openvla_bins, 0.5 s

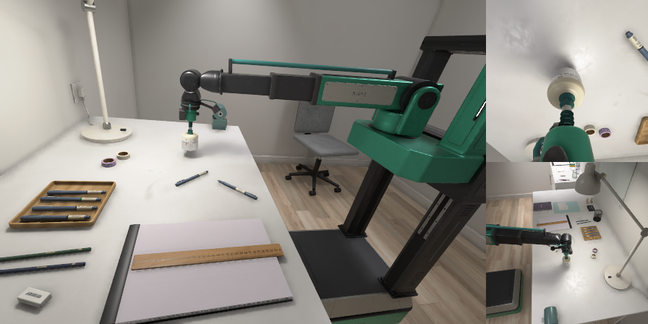R -201 -109 841, -14 88 45, 21 47 -85, 0. Camera 1146, 13 -88 -45

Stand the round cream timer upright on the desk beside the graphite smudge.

133 146 143 128 128 128 0
